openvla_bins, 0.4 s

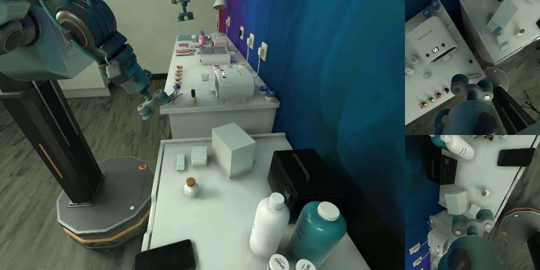R -102 -61 445, 45 64 63, -72 67 -17, 40. L -61 -434 757, 16 86 49, -68 45 -57, 40. Camera 550, -3 -80 -60

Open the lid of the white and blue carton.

163 124 177 71 73 58 255 128 128 128 128 128 128 255
